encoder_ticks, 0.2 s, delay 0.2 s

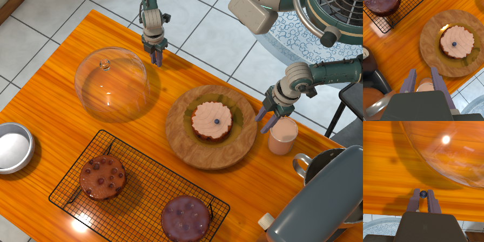R joints 60 63 -90 103 66 -64 46, 315 -279 911, 8 0 -100, 0 -100 0, 14. L joints 94 54 -89 103 88 -74 14, 410 183 1109, 28 -20 -94, -58 -82 0, 29. Torso joints 677. Camera 980 392 2404, -32 -28 -90, -56 82 -6
2733,2763,1023,3218,2798,1317,2566,14,3118,2664,1032,3217,3053,1209,2209,29,677

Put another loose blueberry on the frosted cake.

2825,2586,1037,3218,2822,1176,2708,12,3119,2664,1033,3217,3053,1209,2209,29,677
